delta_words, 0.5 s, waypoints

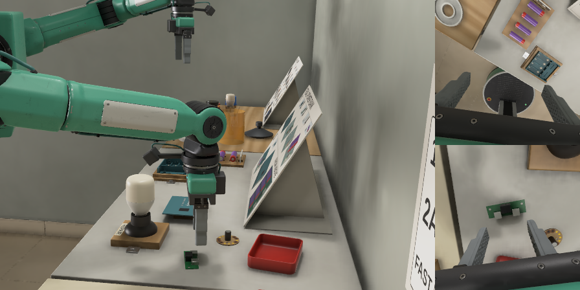R -25 400 885, 0 100 0, -10 0 99, 60. L -105 139 1580, 0 100 0, 28 0 -96, 110. Camera 460, 1 25 97, 100 -2 0

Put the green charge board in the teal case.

R right 1 down 7 near 2 tipaway 0 L left 1 tipaway 0
